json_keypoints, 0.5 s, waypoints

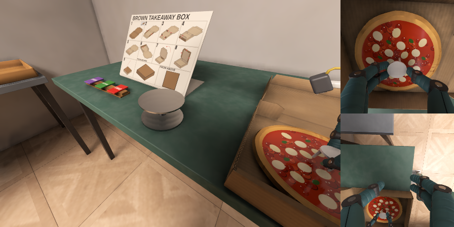R 338 -401 174, 1 0 -100, -100 1 -1, 54, tips 0 -36 145, 12 35 146, -12 35 146. L 434 -145 54, -1 -11 -99, 99 -15 0, 34, tips 0 27 145, 12 -25 146, -12 -24 146. Base. Head 31 38. Camera 182 44 233, 68 41 -61, 51 -86 0
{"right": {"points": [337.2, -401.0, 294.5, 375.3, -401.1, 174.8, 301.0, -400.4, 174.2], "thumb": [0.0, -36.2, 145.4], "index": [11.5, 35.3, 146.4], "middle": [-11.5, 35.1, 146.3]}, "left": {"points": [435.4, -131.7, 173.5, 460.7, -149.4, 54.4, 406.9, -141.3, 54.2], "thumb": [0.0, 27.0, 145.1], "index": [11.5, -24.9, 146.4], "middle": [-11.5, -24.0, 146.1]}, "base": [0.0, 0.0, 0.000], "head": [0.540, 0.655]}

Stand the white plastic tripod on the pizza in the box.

{"right": {"points": [337.2, -400.9, 294.4, 375.5, -401.0, 174.8, 300.9, -400.4, 174.1], "thumb": [0.0, -36.5, 145.5], "index": [11.5, 35.4, 146.3], "middle": [-11.5, 35.1, 146.1]}, "left": {"points": [435.4, -131.6, 173.9, 464.9, -149.9, 54.8, 402.8, -140.6, 54.5], "thumb": [0.0, 31.8, 145.5], "index": [11.5, -29.5, 146.7], "middle": [-11.5, -29.5, 146.4]}, "base": [0.1, 0.2, 0.000]}
